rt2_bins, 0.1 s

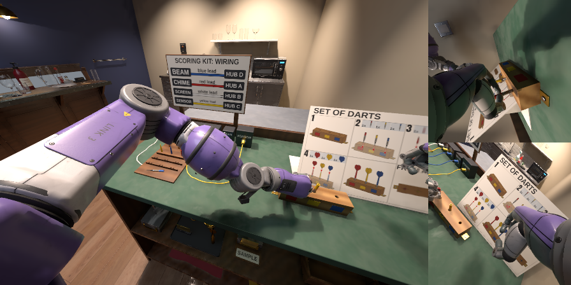R 640 -269 167, 0 0 -100, 84 54 0, 10, tips 18 30 106, 18 65 108, 6 43 74, -10 40 66. L 591 -21 79, 92 -12 -38, 12 99 -2, 0, tips 18 -36 106, 19 -54 108, 7 -43 68, -10 -41 60. Base. Head 30 33. Camera 169 45 437, 72 42 -54, 51 -86 0

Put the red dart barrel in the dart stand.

0 128 128 128 128 128 128 229 128 128 128 128 128 128 128 128 128 128 128 128 128 128 125 128 128 128 255 128 128 128 128 128 128 128 128 128 128 128 128 128 128 128 128 128
